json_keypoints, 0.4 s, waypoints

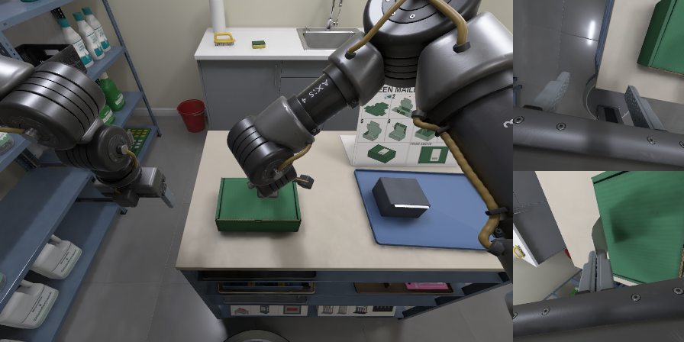R 531 -27 1067, 65 -1 -76, -76 1 -65, 0. L 422 245 1092, 18 -1 -98, -2 -100 0, 80. Base. Head 0 48. Camera 129 0 1526, 67 0 -74, 0 -100 0
{"right": {"points": [453.2, -26.2, 1159.0, 538.3, -27.0, 1073.8, 523.0, -26.8, 1060.9]}, "left": {"points": [400.7, 245.4, 1210.5, 421.3, 194.6, 1092.7, 423.0, 294.4, 1092.2]}, "base": [0.0, 0.0, 0.000], "head": [-0.001, 0.839]}

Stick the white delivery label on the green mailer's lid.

{"right": {"points": [442.8, -26.3, 1123.9, 527.9, -27.0, 1038.8, 512.7, -26.8, 1025.9]}, "left": {"points": [400.7, 245.7, 1210.5, 421.4, 194.9, 1092.6, 423.0, 294.7, 1092.2]}}
